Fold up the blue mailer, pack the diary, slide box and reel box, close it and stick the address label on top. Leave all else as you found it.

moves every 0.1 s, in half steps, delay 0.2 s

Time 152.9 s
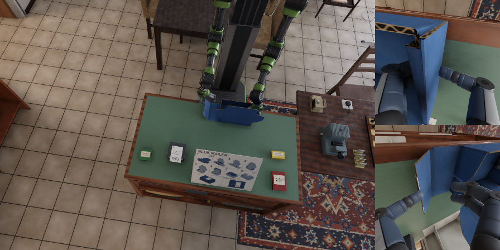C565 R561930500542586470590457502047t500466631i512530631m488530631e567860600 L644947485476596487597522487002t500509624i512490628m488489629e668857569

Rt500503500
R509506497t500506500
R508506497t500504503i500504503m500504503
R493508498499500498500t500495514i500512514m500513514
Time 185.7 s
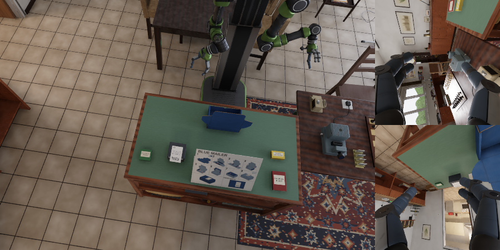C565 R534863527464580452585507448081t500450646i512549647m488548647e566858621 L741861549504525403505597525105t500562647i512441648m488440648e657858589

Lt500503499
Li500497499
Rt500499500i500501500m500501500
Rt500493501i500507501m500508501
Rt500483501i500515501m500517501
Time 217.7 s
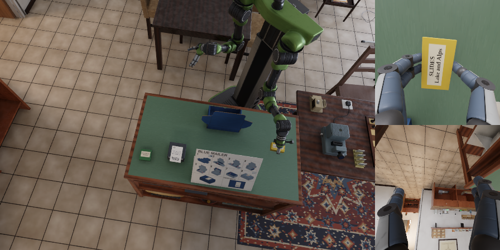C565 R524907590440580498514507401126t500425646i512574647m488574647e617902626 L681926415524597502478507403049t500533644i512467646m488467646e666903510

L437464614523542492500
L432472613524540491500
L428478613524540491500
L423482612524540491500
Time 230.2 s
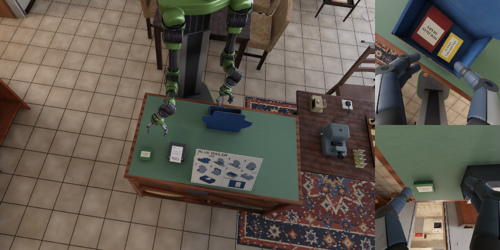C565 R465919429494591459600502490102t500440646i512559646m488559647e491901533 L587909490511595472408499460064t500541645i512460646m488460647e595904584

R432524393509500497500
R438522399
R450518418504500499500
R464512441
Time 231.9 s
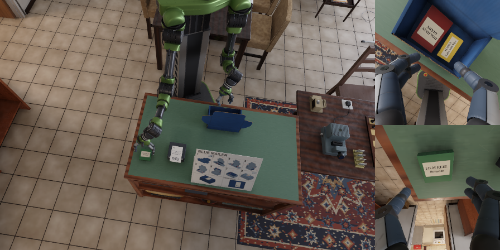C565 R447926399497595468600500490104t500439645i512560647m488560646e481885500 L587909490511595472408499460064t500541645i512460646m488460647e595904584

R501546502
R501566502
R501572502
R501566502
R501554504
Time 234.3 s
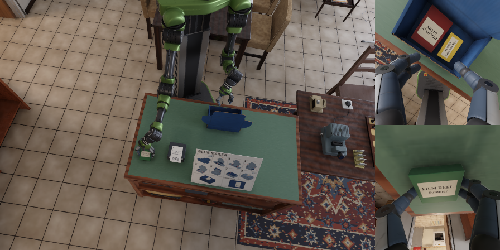C565 R447944399497595468600499490073t500455645i512546646m488546646e481885500 L587909490511595472408499460064t500541645i512460646m488460647e595904584

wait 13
R501496502 L501496502
R501488502e501488497 L501488502e499488498
R501474502e501474497 L501474502e499476498
R501458502e501458497 L501460504e500460500
R501444504e501450497 L501448504e501452497
R501432504e501446497 L501436504e501446491
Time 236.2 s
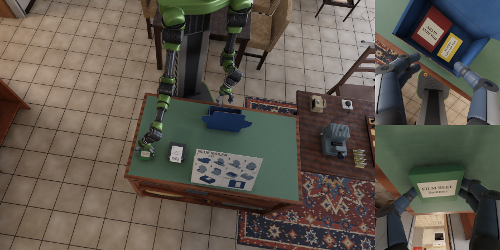C565 R447941399497595468600500490073t500455645i512546646m488546646e481882500 L587906489511595472408499460064t500541645i512460646m488460647e595900584

R501432504e501446497 L501434504e501446491
R501438502e501446497 L501440502e500446494
R501444502e501446497 L501446502e501448496
R501446502e501446497 L501450502e499448498
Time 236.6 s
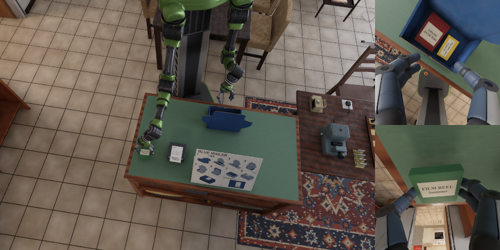C565 R447932399497595467600500490073t500455645i512546646m488546646e482875501 L587897490511595472408499460064t500541645i512460646m488460647e595893583

R501446502e501446497 L501448504e499448498
R501444504e501446497 L501448504e499448498
R501444504e501446497 L501446504e501448497
R501448504e501446497 L501450504e500448500
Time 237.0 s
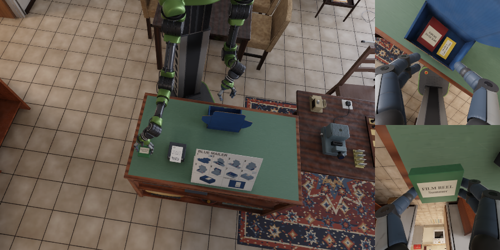C565 R447923399497595468600500490073t500455645i512546646m488546646e481867501 L587888490511595472408499460064t500541645i512460646m488460647e595884583

R503446501e501446497 L501448502e499448498
R501448502e501446496 L501448502e499448498
R501446502e501446497 L503448501e501448497
R501446504e501446497 L503448503e499448498
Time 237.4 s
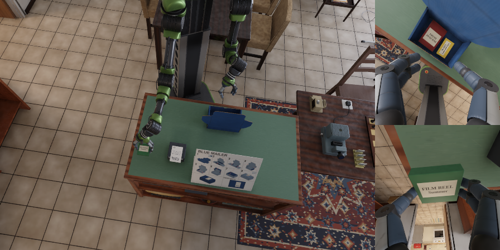C565 R447913399497595468600500490073t500455645i512546646m488546646e482855500 L587878490511595472408499460064t500541645i512460646m488460647e595873583

R501444504e501446497 L501446504e499448498
R501448504e501446497 L501450504e500448500
R501458504e501446496 L501460504e500448506
R501472502e501458496 L501474504e500462506
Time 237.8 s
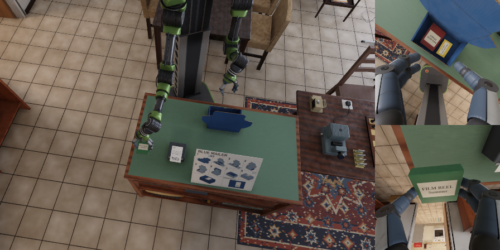C565 R447904399497595468600500490073t500455645i512546646m488546646e482846501 L587869490511595472408499460064t500541645i512460646m488460647e595864583

hold
hold
hold
hold
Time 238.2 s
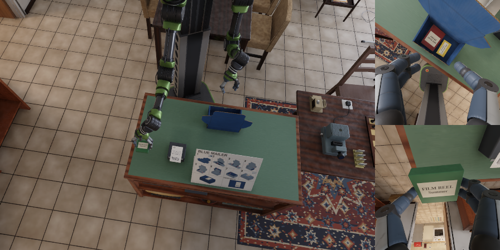C565 R447900399497595468600500490073t500455645i512546646m488546646e481841500 L587865490512595472408499460064t500541645i512460646m488460647e595860585

B501505495
B502515485
R504494505 B503528473
B505539462
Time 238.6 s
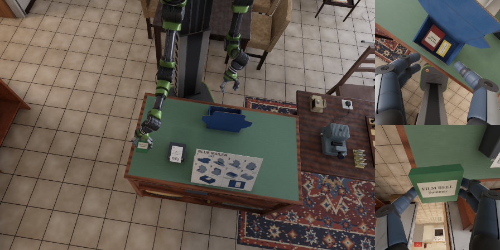C565 R446900399497595468599500490073t500455645i512546646m488546646e482841501 L587865489511595472408499461064t500541645i512460646m488460647e596860584

B507549453
B508557445
B509561440
B510563437
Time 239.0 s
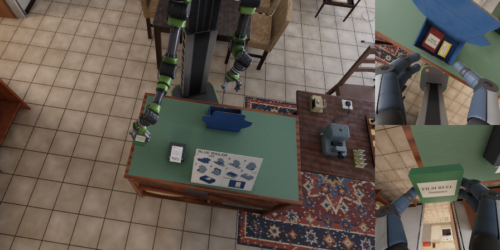C565 R441900416493595468597500477073t500455645i512546646m488546646e491842515 L592865488508595470404499473064t500541645i512460646m488460647e616860580

B510564437
B510562439
B509557443
B507551449
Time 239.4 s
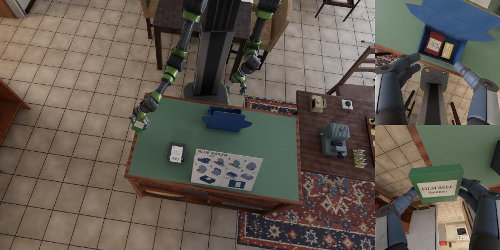C565 R437900442487595470591500460073t500455645i512546646m488546646e503841529 L599865484502595469400499491064t500541645i512460646m488460647e639860570

B505542458
B504532469
B503520480
hold
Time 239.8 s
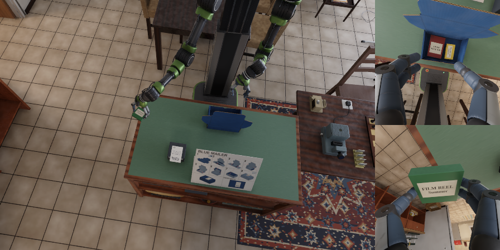C565 R437899460483594472585500448073t500455645i512546646m488546646e512841537 L603865480498595469400499504064t500541645i512460646m488460647e651860563

hold
hold
hold
hold
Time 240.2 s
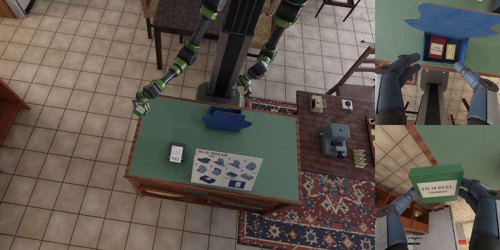C565 R437900465482595473583500445073t500455645i512546646m488546646e515842539 L603865479497595470400499508064t500541645i512460646m488460647e654860560

hold
hold
hold
hold
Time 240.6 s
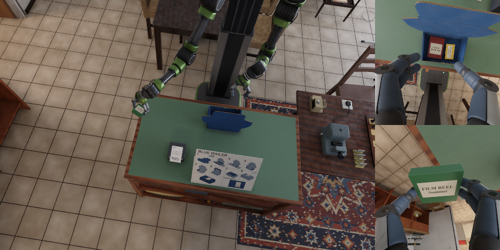C565 R436900465482595473584500445073t500455645i512546646m488546646e515842539 L603865480497595469400499508064t500541645i512460646m488460647e654860560

hold
hold
hold
hold
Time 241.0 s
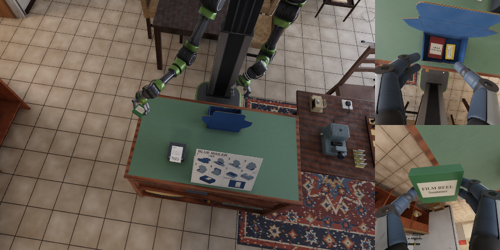C565 R436900465482595473583500445073t500455645i512546646m488546646e515842539 L603865480497595470400499508064t500541645i512460646m488460647e654860560

R529500504500498500500 L515508501497506497500t500492500i500508500m500508500
R554506508500496500500 L525516499494514494500t500488500i500512500m500512500
R591512516502492499500 L541528496488524489500t500488500i500512500m500512500
R614512521502488499500 L556536495485532486500t500497500i500502500m500502500
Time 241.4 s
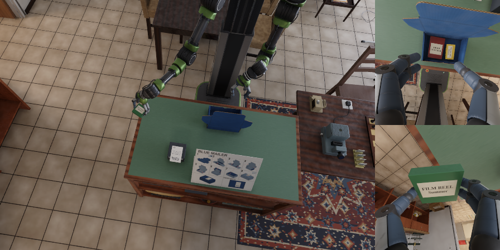C565 R438900465483595473584500445073t500455645i512546646m488546646e517843540 L604865479497595469400500510056t500537645i512464647m488464647e655860561

R631512528504482499500 L564542494482536485500t500491499i500507499m500507499
R637510532504478499500 L566544494481538483500t500498500i500502500m500502500
R637508534504474499500 L565544492481538483500t500491498i500508499m500508499
R638506536506474498500 L565546492481540483500t500502500i500500501m500501500
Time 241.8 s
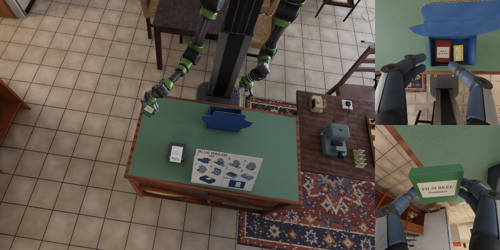C565 R458903468485595473588500452073t500455645i512546646m488546646e530852550 L613871478498592461404510527037t500526645i512473646m488473646e658860567

R638506536505472496500 L565546492481540483500t500502501
R637506534505472496500 L563546492481540481500
R637506532505474496500 L563544492481538481500i500499500
R636508530505474496500 L562540490481538481500
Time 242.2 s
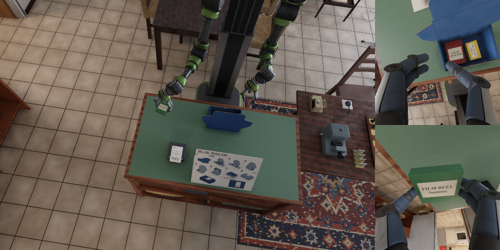C565 R481904474490596473594501467073t500455645i512546646m488546646e541858563 L624879476496587451415523547034t500526645i512474647m488475646e660860573

R637510526505476496500 L562538489483538481500
R638512523505478496500 L559536486484538480500
R640514516503480497500 L555532481484538478500
R639514514503482497500 L552530479486538478500
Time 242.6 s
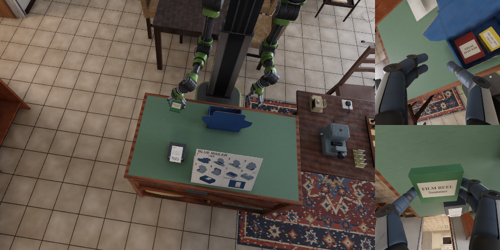C565 R502905478495597475598500479073t500455645i512546646m488546646e546859571 L633886474494583444429535560036t500527646i512474647m488475646e660860576

R639516510503484497500 L550526478486540478500
R641518507501486497500 L550524480486538478500
R640518501501490497500 L550524480486538478500
R640520499499492498500 L550524478484538478500
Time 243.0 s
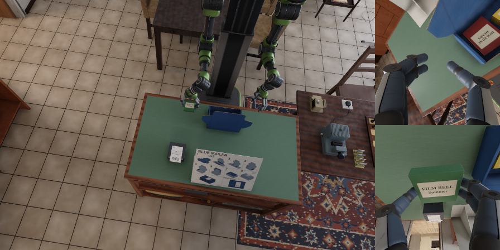C565 R529908481499597477600499491073t500455645i512546646m488546646e550860579 L643892470489578438452551572036t500527646i512474647m488475646e659860575

R640520495499494496500 L550526478486538478500
R639520491497494497500 L550526478486538478500
R640518486 L546524481486538478500
R641518484496500499500 L543520483488540479500
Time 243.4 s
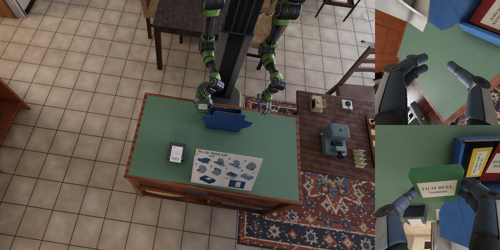C565 R550911481500597477600499496073t500455645i512546646m488546646e551860578 L651896466485574434473561575036t500527646i512474647m488475646e659860574

R641516477494504500500 L539516484488540479500
R638516476494506500500 L533512486490540478500
R634514471492508501500 L526508491492540477500
R627514470492508501500 L519504493492540477500
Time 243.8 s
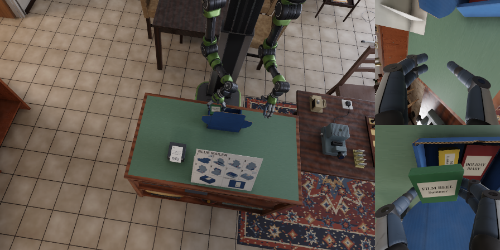C565 R574915478500597474600499496073t500455645i512546646m488546646e556859570 L658900462478571433499568573036t500527646i512474647m488475646e659860571

R606514471492510501500 L515500495492538477500
R579516476494508500500 L511498496494540477500
R546526486496506499500 L509498497494540477500
R521538494 L508498497494540477500
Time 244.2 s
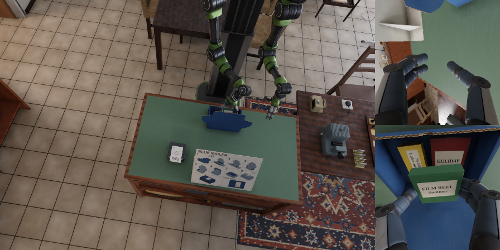C565 R598918471497595469600500490073t500455645i512546646m488546646e569854556 L663901460471571436528570565036t500527646i512474647m488475646e659860569

R504548501 L508498497494540477500
R499554503 L509498497494540477500
R499562503 L509498497496540476500
R499568503 L509498497494540477500
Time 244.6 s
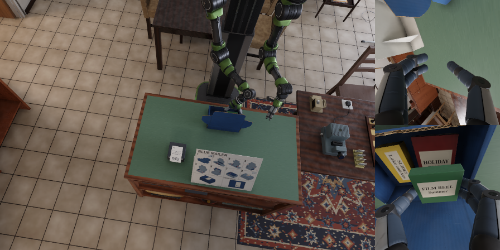C565 R602924470496595468599500488073t500455645i512546646m488546646e571853554 L664901460466573441550567555036t500527646i512474647m488475646e659860568

R499562503 L509496495494540477500
R499548503 L509498495494538477500
R499526503 L509496497494538477500
R497512503 L508498497494536479500
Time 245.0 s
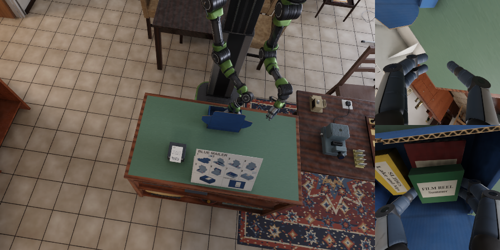C565 R602936470496595468599500489073t500455645i512546646m488546646e574851550 L666901459463577448572560536036t500527646i512474647m488475646e660860566

L506496498496530482500
L504498499498522488500
L503498501497512492500
hold
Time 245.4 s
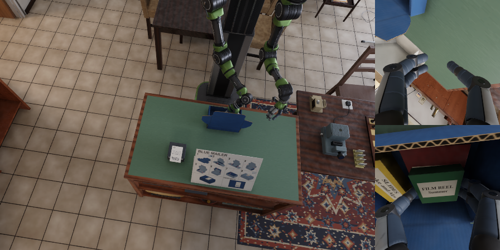C565 R602939470496595468599500489073t500455645i512546646m488546646e575850549 L668901458462580453584551518036t500527646i512474647m488475646e660860565

L499498503
L497498503500500500500
hold
hold
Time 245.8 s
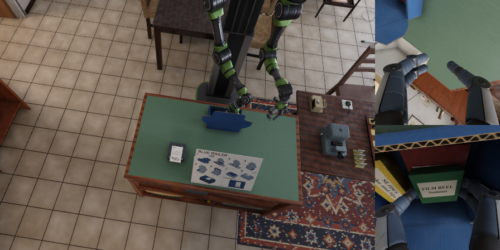C565 R602939470496595468599500489073t500455645i512546646m488546646e575850549 L668901458462580454586549515036t500527646i512474647m488475646e660860565

hold
hold
R495498504 L496496501
hold
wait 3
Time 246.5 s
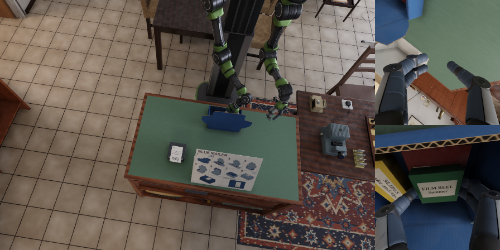C565 R602939470496595468599500489073t500455645i512546646m488546646e574851550 L668901458462580454586549515036t500527646i512474647m488475646e660860565

R499502503t500511500i500491500m500490500
R499504503t500501500i500499500m500499500
Rt500499500i500501500m500501500
R499500503t500498500i500503500m500503500
R496486501t500498500i500504500m500504500
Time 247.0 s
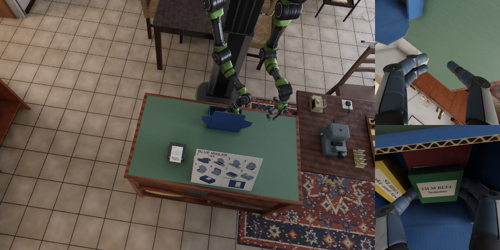C565 R602939470497595468599500489076t500453645i512546646m488547646e574851550 L668901458462580454586549515036t500527646i512474647m488475646e660860565

R496468501t500498500i500504500
R494446502m500501500
R495432504t500498500i500500501
R495428504
